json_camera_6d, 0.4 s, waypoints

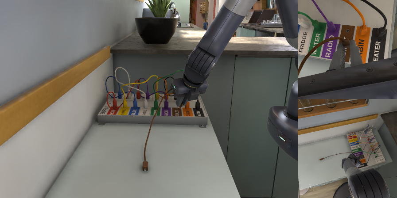R 116 11 1039, -18 55 82, 94 -15 31, 13. Base. Camera 383, 0 -96 -29
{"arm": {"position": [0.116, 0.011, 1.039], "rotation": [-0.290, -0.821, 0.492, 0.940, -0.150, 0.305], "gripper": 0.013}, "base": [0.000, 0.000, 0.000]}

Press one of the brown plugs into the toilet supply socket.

{"arm": {"position": [0.111, 0.005, 1.072], "rotation": [-0.220, -0.829, 0.514, 0.958, -0.085, 0.273], "gripper": 0.000}, "base": [0.000, 0.000, 0.000]}
